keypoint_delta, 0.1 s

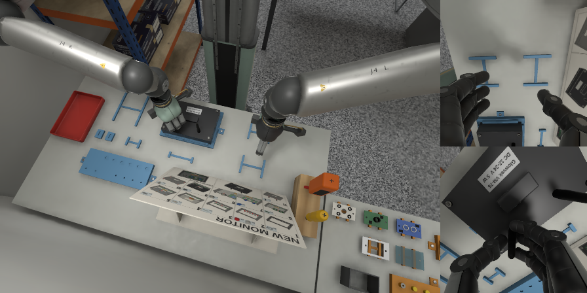R -182 704 356, 1 100 0, 61 0 -79, 13, tips 0 -18 145, 23 4 144, 0 13 148, -23 5 145. L 129 660 266, 1 100 1, -36 1 -93, 69, tips 0 44 145, 23 -43 147, 0 -43 147, -23 -43 147. Base. Camera 789, -2 94 35, 100 2 0

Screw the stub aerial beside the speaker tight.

R500501500485499492516499510t500498499i500511501m500504500r500510501 L500500500499500496502500504t500500500 B500500500
